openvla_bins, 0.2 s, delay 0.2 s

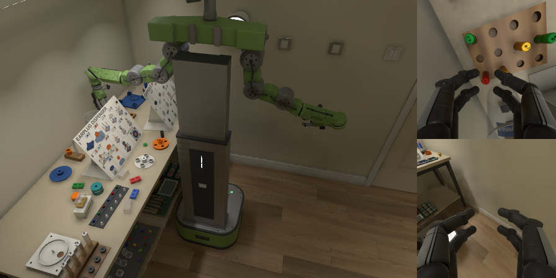R 603 -118 1736, -31 -9 95, 93 -25 28, 40, tips 18 -28 147, 18 28 146, -18 28 146, -18 -28 147. L -698 -204 1894, 2 77 64, 80 37 -47, 26, tips 18 21 147, 18 -21 147, -18 -21 147, -18 21 147. Base. Camera 1150, -1 -77 -64

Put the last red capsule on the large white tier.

128 128 128 128 128 128 82 128 128 128 128 128 128 128 128 128 128 128 128 127 131 130 128 128 128 52 128 128 128 128 128 128 128 128 128 128 128 128 128 128 128
